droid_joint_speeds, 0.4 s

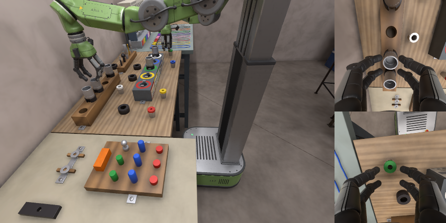R joints 31 -37 57 83 131 133 15, 331 -350 918, -2 2 -100, 9 100 1, 44, tips 18 -30 147, 18 30 147, -18 30 146, -18 -30 147. L joints 1 18 46 38 45 -128 44, 607 205 988, 0 0 -100, -100 1 0, 34, tips 18 25 146, 18 -25 146, -18 -25 147, -18 25 147. Torso joints 827. Base. Camera 191 821 1304, 12 -76 -64, -99 -10 -7

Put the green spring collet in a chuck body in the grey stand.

[0.00, 0.07, -0.14, -0.01, 0.09, -0.13, 0.08, 0.89, 0.000, 0.024, -0.002, 0.000, -0.025, -0.002, 0.000, -0.025, -0.003, 0.000, 0.023, -0.003, 0.00, 0.00, -0.08, -0.07, -0.14, 0.24, -0.14, 0.82, 0.000, -0.017, 0.000, 0.000, 0.018, 0.000, 0.000, 0.017, 0.000, 0.000, -0.017, 0.000, -0.002, 0.000, 0.000, 0.000]
